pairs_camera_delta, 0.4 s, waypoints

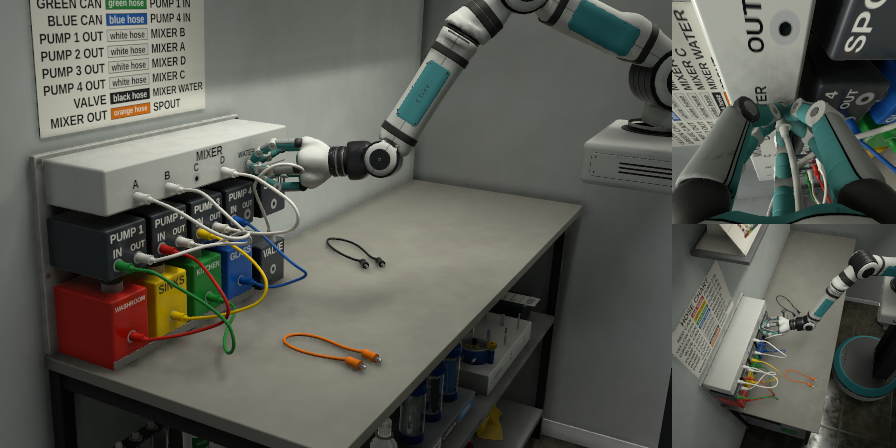R -154 -117 1568, -97 3 23, -11 80 -58, 11, tips 0 -12 146, 10 -2 146, 7 11 146, -10 13 147, -14 -5 147. Base. Camera 641, 3 -96 -29

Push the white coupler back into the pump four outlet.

position x=-9 y=-3 z=+5 grip=+12 thumb thumb_x=+0 thumb_y=+25 thumb_z=-18 index index_x=-33 index_y=+9 index_z=-29 middle middle_x=-20 middle_y=-29 middle_z=-29 ring ring_x=+23 ring_y=-31 ring_z=-30 little little_x=+35 little_y=+12 little_z=-30 | base forward=+0 left=+0 turn_left=+0.0
